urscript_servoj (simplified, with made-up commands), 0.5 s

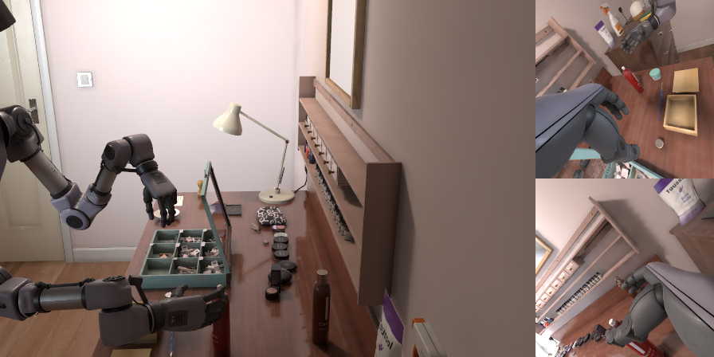R joints 39 -1 62 72 -56 14, 705 -41 249, 0 99 -17, 100 0 0, 76, tips 15 2 125, 25 92 126, 5 92 125, -15 93 122, -37 92 108. L joints 15 20 133 38 -107 -4, 458 269 274, 0 0 -100, -87 50 0, 54, tips 15 -12 124, 24 -81 125, 5 -81 125, -11 -40 66, -27 -38 59. Torso joints 559. Base. Camera 1096 -1046 882, -22 92 -32, 97 23 0
right: servoj([0.6816, -0.0128, 1.0897, 1.2506, -0.9706, 0.2373])
right: rq_move(54)
right: set_thumb([0.015, 0.002, 0.125])
right: set_index([0.025, 0.092, 0.126])
right: set_middle([0.005, 0.092, 0.125])
right: set_ring([-0.015, 0.093, 0.122])
right: set_little([-0.037, 0.092, 0.108])
left: servoj([0.2618, 0.3526, 2.3181, 0.6660, -1.8632, -0.0732])
left: rq_move(112)
left: set_thumb([0.015, -0.012, 0.124])
left: set_index([0.024, -0.081, 0.125])
left: set_middle([0.005, -0.081, 0.125])
left: set_ring([-0.011, -0.040, 0.066])
left: set_little([-0.027, -0.038, 0.059])
set_torso([0.559])
set_base([0.000, 0.000, 0.0000])

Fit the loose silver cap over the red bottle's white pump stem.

right: servoj([0.6795, -0.0140, 1.1022, 1.2424, -0.9734, 0.2495])
right: rq_move(55)
right: set_thumb([0.015, 0.001, 0.125])
right: set_index([0.025, 0.093, 0.126])
right: set_little([-0.037, 0.091, 0.108])
left: servoj([0.2686, 0.3558, 2.3218, 0.6717, -1.8709, -0.0664])
left: rq_move(111)
left: set_index([0.023, -0.081, 0.125])
left: set_little([-0.027, -0.037, 0.060])
set_torso([0.508])
set_base([0.000, 0.000, -0.0001])
